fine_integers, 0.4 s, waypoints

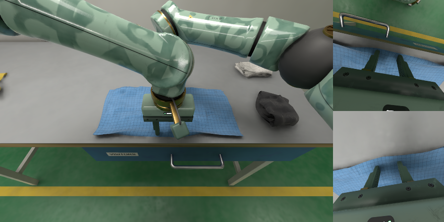R 639 -3 158, 0 2 -100, -2 -100 -2, 47. L 469 -4 157, 0 0 -100, 1 100 0, 47. Base. Head 0 50. Camera 265 0 485, 64 0 -77, 0 -100 0
63884,-330,15810,-31258,266,43,4660,46895,-396,15745,-106,-31411,6,4685,0,0,0,-9,8726

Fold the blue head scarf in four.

63851,-241,15340,-31170,267,191,4160,46889,-408,15336,-106,-31404,6,4185,-14,3,2,-9,8721
